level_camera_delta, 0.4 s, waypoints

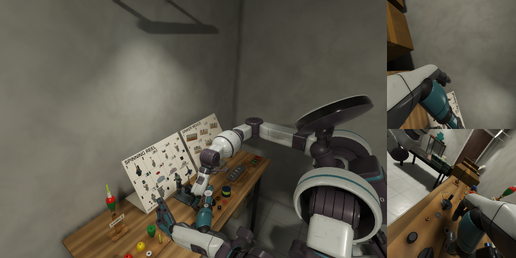R 14 779 772, -3 100 -4, -57 -5 -82, 17, tips 24 32 133, 26 85 135, 9 55 93. L -33 408 436, -14 -12 98, 97 -24 11, 119, tips 21 14 152, 30 -130 154, 6 -130 154. Base. Camera 817, -1 41 91, 100 3 0

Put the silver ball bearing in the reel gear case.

R501505500500500500501t500500500i500500500m500500500 L500500500t500500500i500500500m500500500 B500500500
